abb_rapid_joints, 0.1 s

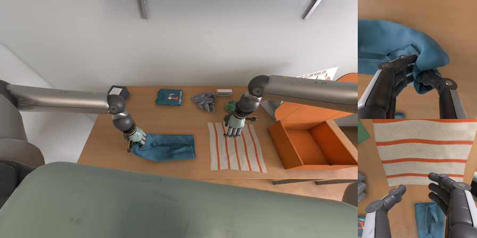R joints 93 45 -112 110 -70 -4 -33, 472 -227 964, -1 0 -100, -99 -14 1, 44, tips 0 -32 145, 23 30 147, 0 30 147, -23 30 147. L joints 85 59 -115 128 -67 -20 74, 349 269 916, 0 0 -100, -13 99 0, 4, tips 0 9 144, 23 -8 145, 0 -12 147, -23 -9 145. Torso joints 852. Base. Head 7 57. Camera 124 9 1565, 53 7 -84, 13 -99 0
T_ROB_R: MoveAbsJ [93.5,44.5,-112.2,110.0,-70.5,-4.0,-33.5], vmax, fine, tool0;
T_ROB_R: g_MoveTo 44.5;
T_ROB_R: Set_thumb [0.0,-32.0,145.1];
T_ROB_R: Set_index [23.0,30.0,146.8];
T_ROB_R: Set_middle [0.0,30.1,146.7];
T_ROB_R: Set_ring [-23.0,30.0,146.7];
T_ROB_L: MoveAbsJ [84.7,59.2,-115.1,128.5,-67.5,-20.4,73.5], vmax, fine, tool0;
T_ROB_L: g_MoveTo 3.6;
T_ROB_L: Set_thumb [0.0,9.4,143.9];
T_ROB_L: Set_index [23.0,-7.9,145.3];
T_ROB_L: Set_middle [0.0,-11.9,146.7];
T_ROB_L: Set_ring [-23.0,-8.8,145.4];
Set_torso [851.9];
Set_base [0.0,0.0,0.0];
Set_head [7.4,57.2];

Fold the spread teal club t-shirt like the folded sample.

T_ROB_R: MoveAbsJ [93.6,44.6,-112.1,110.1,-70.6,-4.0,-33.4], vmax, fine, tool0;
T_ROB_R: g_MoveTo 44.2;
T_ROB_R: Set_thumb [0.0,-32.2,145.1];
T_ROB_R: Set_index [23.0,30.1,146.7];
T_ROB_R: Set_middle [0.0,29.9,146.7];
T_ROB_R: Set_ring [-23.0,29.9,146.6];
T_ROB_L: MoveAbsJ [86.2,58.3,-114.7,129.6,-69.1,-19.1,75.9], vmax, fine, tool0;
T_ROB_L: g_MoveTo 0.0;
T_ROB_L: Set_thumb [0.0,3.8,141.6];
T_ROB_L: Set_index [23.0,-6.7,145.1];
T_ROB_L: Set_middle [0.0,-5.7,144.5];
T_ROB_L: Set_ring [-23.0,-7.5,145.1];
Set_torso [850.8];
Set_head [7.5,57.2];
